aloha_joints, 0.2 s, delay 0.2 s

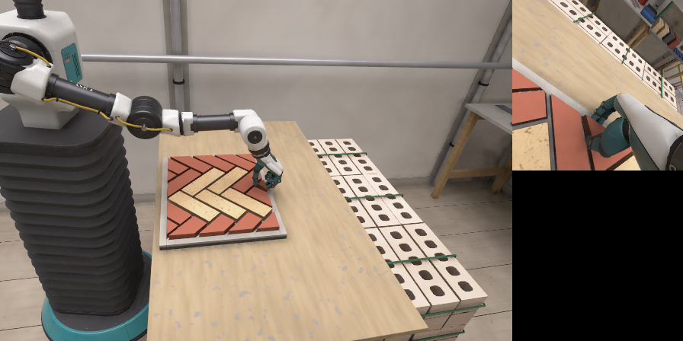R joints 58 -14 33 -5 -69 -1, 660 -60 939, -24 -2 -97, 94 23 -24, 27, tips 16 23 125, 24 65 126, 6 65 126, -10 42 57, -22 41 51. Torso joints 424. Base. Camera 597 -971 1616, 3 82 -57, 100 2 8
[1.020, -0.251, 0.585, -0.094, -1.205, -0.021, 0.28, 0.016, 0.023, 0.125, 0.024, 0.065, 0.126, 0.006, 0.065, 0.126, -0.010, 0.042, 0.057, -0.022, 0.041, 0.051, 0.424, 0.000, 0.000, 0.000]

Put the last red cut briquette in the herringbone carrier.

[0.980, -0.258, 0.741, -0.102, -1.322, -0.034, 0.47, 0.016, 0.013, 0.124, 0.024, 0.079, 0.125, 0.006, 0.078, 0.125, -0.010, 0.041, 0.059, -0.022, 0.041, 0.053, 0.424, 0.000, 0.000, 0.000]
